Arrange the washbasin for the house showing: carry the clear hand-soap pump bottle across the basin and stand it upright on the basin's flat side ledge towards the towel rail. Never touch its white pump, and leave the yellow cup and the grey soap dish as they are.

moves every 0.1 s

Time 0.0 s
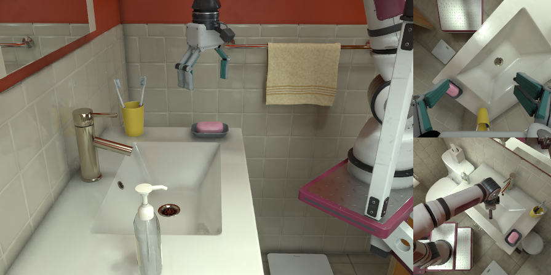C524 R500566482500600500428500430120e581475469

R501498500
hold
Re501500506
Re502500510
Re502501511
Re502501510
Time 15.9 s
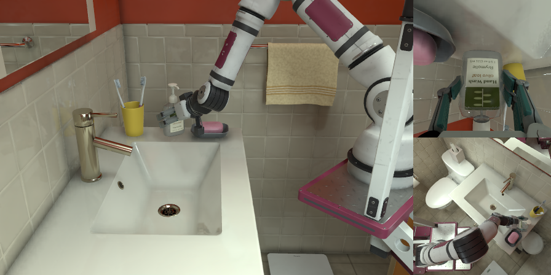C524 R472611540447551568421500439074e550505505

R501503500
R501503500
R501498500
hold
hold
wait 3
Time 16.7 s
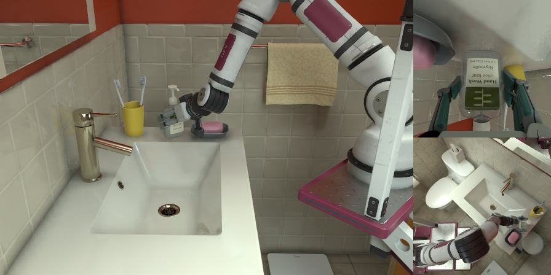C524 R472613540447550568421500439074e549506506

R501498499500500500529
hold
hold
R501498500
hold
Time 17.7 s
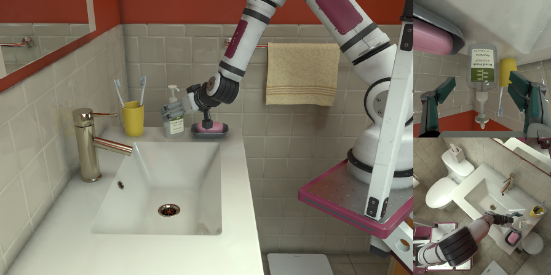C524 R480601531447550568421500439103e555497500

R526459468
R523465472
R518471477
R511481485
R505491494
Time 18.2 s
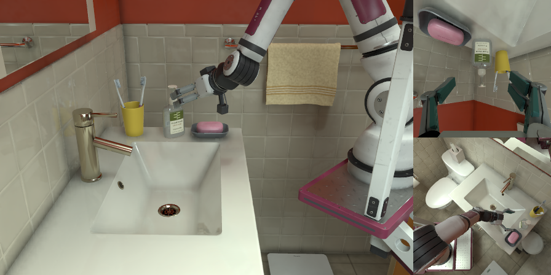C524 R489587519447550568421500439103e570483486

hold
hold
hold
hold
hold
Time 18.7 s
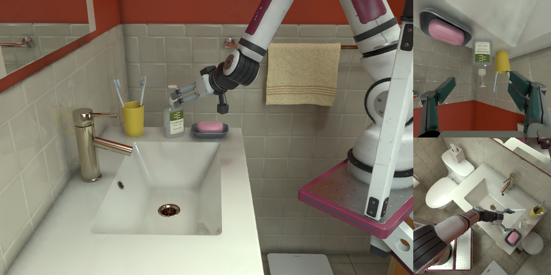C524 R489587519447551568421500439103e570483486

hold
hold
hold
hold
hold
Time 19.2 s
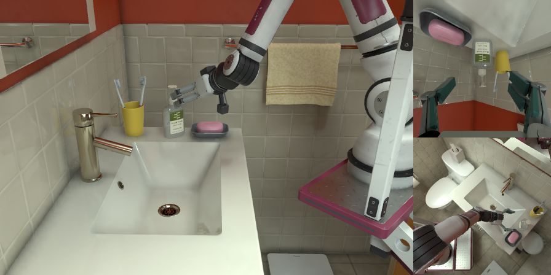C524 R489587519447551568421500439103e570483486

done
